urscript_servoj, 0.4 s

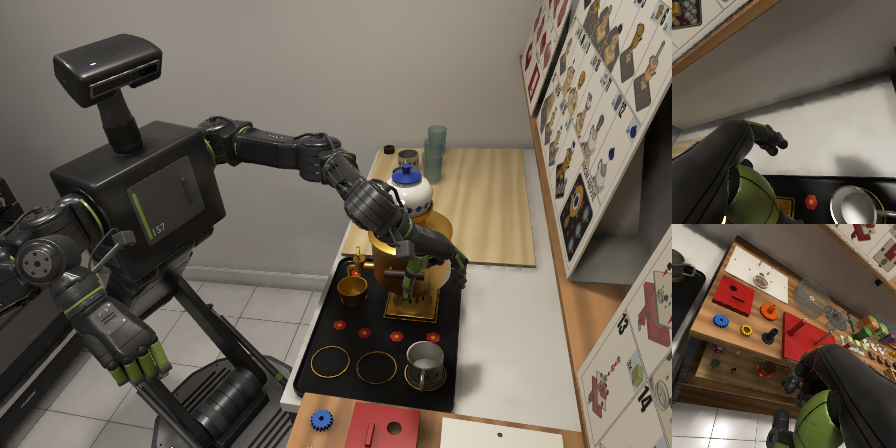R joints 100 81 -77 133 -102 83 -128, 392 -301 256, 0 0 -100, 100 0 0, 8, tips 17 31 106, 18 64 108, 7 43 74, -10 41 66, -22 39 60. L joints 91 3 -78 44 46 -98 85, 670 108 214, 0 -1 -100, -64 -77 1, 86, tips 15 3 124, 24 -97 126, 6 -97 125, -10 -40 66, -21 -39 60. Torso joints 376. Base. Camera 959 -502 827, -52 64 -56, 82 56 -12
servoj([1.7378, 1.4206, -1.3388, 2.3199, -1.7859, 1.4420, -2.2400]) # right
rq_move(235) # right
set_thumb([0.017, 0.031, 0.106]) # right
set_index([0.018, 0.064, 0.108]) # right
set_middle([0.007, 0.043, 0.074]) # right
set_ring([-0.010, 0.041, 0.066]) # right
set_little([-0.022, 0.039, 0.060]) # right
servoj([1.5965, 0.0516, -1.3625, 0.7716, 0.7989, -1.7065, 1.4922]) # left
rq_move(27) # left
set_thumb([0.015, 0.003, 0.124]) # left
set_index([0.024, -0.097, 0.126]) # left
set_middle([0.006, -0.097, 0.125]) # left
set_ring([-0.010, -0.040, 0.066]) # left
set_little([-0.021, -0.039, 0.060]) # left
set_torso([0.376])
set_base([0.000, 0.000, 0.0000])

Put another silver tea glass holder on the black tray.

servoj([1.7383, 1.4215, -1.3383, 2.3190, -1.7848, 1.4422, -2.2416]) # right
set_thumb([0.017, 0.031, 0.107]) # right
set_index([0.018, 0.063, 0.108]) # right
set_little([-0.021, 0.039, 0.060]) # right
servoj([1.7399, 0.1516, -1.3527, 0.7585, 0.8699, -1.7525, 1.3404]) # left
set_middle([0.006, -0.098, 0.125]) # left
set_base([0.000, 0.000, -0.0002])
